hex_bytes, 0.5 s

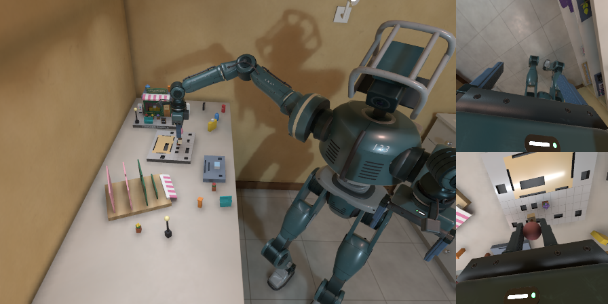R -171 730 1090, 1 100 -2, -3 2 100, 33. L 434 514 393, 0 100 0, -73 0 69, 110. Base. Camera 1624, 5 60 80, 100 -7 0

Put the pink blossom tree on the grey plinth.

6BAD298817E981C854BF3800800800800800800000800800800
